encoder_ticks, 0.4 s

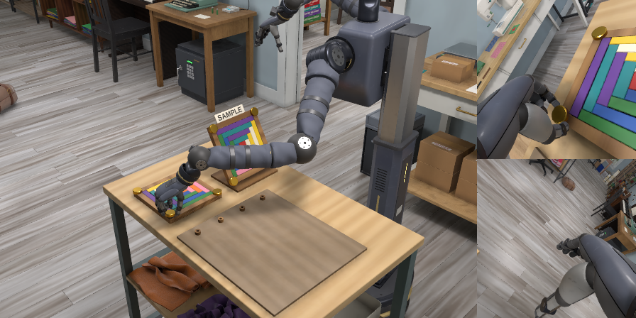R joints 111 11 -85 111 -104 97 -81, 438 54 341, 0 0 -100, 100 0 0, 96, tips 15 -12 123, 21 106 124, 4 106 125, -13 107 122, -28 104 102. L joints -29 49 56 71 54 -57 -5, 254 795 37, 0 0 -100, -71 -71 0, 16, tips 15 -25 125, 15 -68 125, 7 -44 67, -10 -41 60, -21 -41 54. Torso joints 727. Base. Camera -774 1639 992, 57 -65 -51, -76 -65 -2
3312,2175,1076,3316,864,3150,1125,96,15,-12,123,21,106,124,4,106,125,-13,107,122,-28,104,102,1713,2605,2682,2855,2665,1403,1988,16,15,-25,125,15,-68,125,7,-44,67,-10,-41,60,-21,-41,54,727,0,0,2048

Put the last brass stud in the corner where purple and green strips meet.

3312,2175,1076,3316,864,3150,1124,96,15,-12,123,21,106,124,4,106,125,-13,107,122,-28,104,102,1718,2603,2677,2849,2665,1410,1983,0,16,-34,123,16,-59,124,7,-44,69,-10,-41,61,-21,-40,55,727,0,0,2048
